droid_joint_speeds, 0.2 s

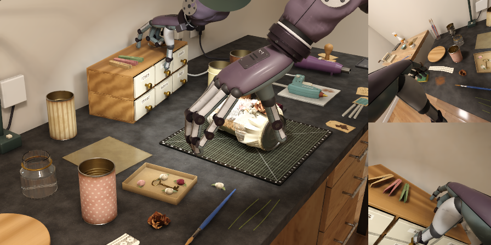R joints 39 44 -12 60 5 2 -11, 597 -834 137, 28 -27 -92, 67 -64 38, 64, tips 16 -12 140, 15 99 141, 6 35 80, -9 32 70, -22 32 63. L joints -88 57 -64 101 22 30 23, 558 -79 239, 0 0 -100, -100 0 0, 114, tips 15 24 137, 21 -109 141, 4 -109 141, -13 -110 136, -28 -111 118. Torso joints 474. Camera 767 573 583, -17 -89 -42, -98 18 2

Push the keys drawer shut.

[0.00, -0.02, 0.00, 0.04, 0.00, -0.01, -0.01, 0.46, 0.000, 0.000, 0.000, 0.000, 0.000, 0.000, 0.000, 0.000, 0.000, 0.000, 0.000, 0.000, 0.000, 0.000, 0.000, 0.00, 0.00, 0.00, 0.00, 0.00, 0.00, 0.00, 0.00, 0.000, 0.000, 0.000, 0.000, 0.000, 0.000, 0.000, 0.000, 0.000, 0.000, 0.000, 0.000, 0.000, 0.000, 0.000, 0.000]
